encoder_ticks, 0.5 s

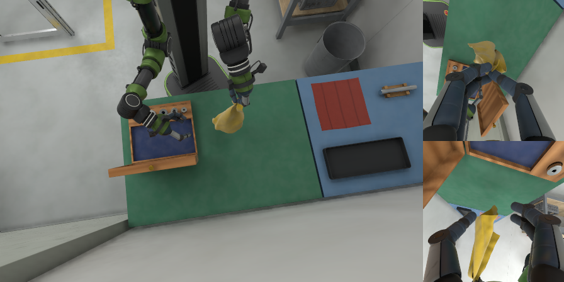R joints 45 -9 123 61 -82 166, 431 -310 177, 30 64 -71, -95 18 -24, 59, tips 0 -39 145, 12 38 147, -12 37 146. L joints -45 37 113 -30 -105 -161, 513 -121 382, 17 -1 -99, 98 -11 17, 0, tips 0 0 144, 12 -11 146, -12 -9 146. Torso joints 698. Base. Camera 698 -356 1111, -16 11 -98, 55 83 0
2564,1945,3450,2738,1114,3940,59,0,-39,145,12,38,147,-12,37,146,1531,2471,3331,1704,850,217,0,0,0,144,12,-11,146,-12,-9,146,698,0,0,2048

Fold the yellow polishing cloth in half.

2564,1945,3450,2738,1114,3940,60,0,-39,145,12,38,147,-12,38,147,1531,2471,3331,1705,850,217,1,0,-25,127,12,9,136,-12,12,136,698,0,0,2048
